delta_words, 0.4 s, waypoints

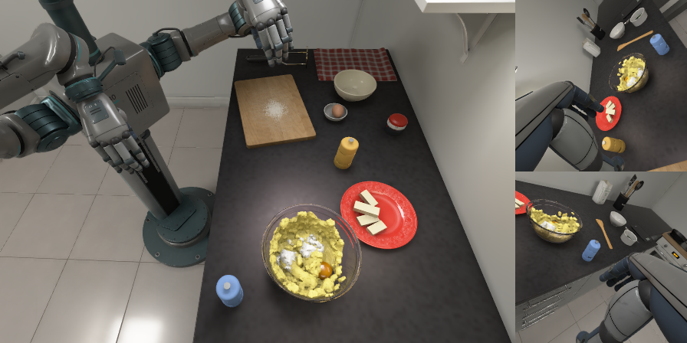R -281 453 374, 11 99 7, 47 1 -88, 79, tips 15 1 122, 21 94 122, 4 96 123, -12 94 119, -28 94 102. L 13 348 577, 20 98 2, -38 6 92, 70, tips 15 -5 122, 21 -89 123, 4 -90 123, -12 -90 120, -28 -91 103. Camera 714, -2 83 56, 100 2 0

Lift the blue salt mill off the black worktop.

R right 39 down 47 near 80 tipaway 4 cw 24 tipright 11 close 7t500501499i500499500m500499500r500500499l501499501 L left 7 down 13 near 65 tipaway 8 cw 41 tipright 10 close 7t500499500i500500501m500502500r500501500l501503501
